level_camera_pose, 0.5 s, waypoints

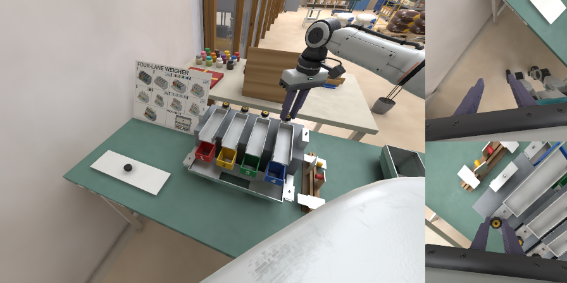R 277 368 484, 0 100 0, -97 0 -24, 28. L -412 268 -11, 0 100 0, 89 0 46, 61. Base. Head -27 46. Camera 1359, 0 72 69, 100 0 0
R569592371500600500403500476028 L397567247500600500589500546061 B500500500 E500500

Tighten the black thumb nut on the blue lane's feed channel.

R569593371499600500400499504022
